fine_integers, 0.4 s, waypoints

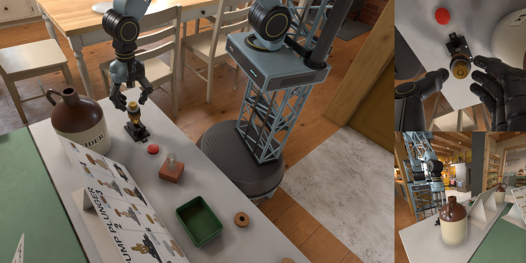R 650 99 169, 0 0 -100, 99 -15 0, 42, tips 0 -33 175, 30 32 178, 0 32 178, -30 32 178. Camera 710 849 767, -29 -63 -72, -94 34 7
64962,9924,16884,23800,20463,-38,4215,0,-3350,17534,3034,3195,17775,0,3195,17775,-3034,3195,17775

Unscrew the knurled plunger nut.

64908,9951,16006,23776,20464,-12,4205,0,-3403,17607,3034,3138,17777,0,3137,17777,-3034,3138,17777
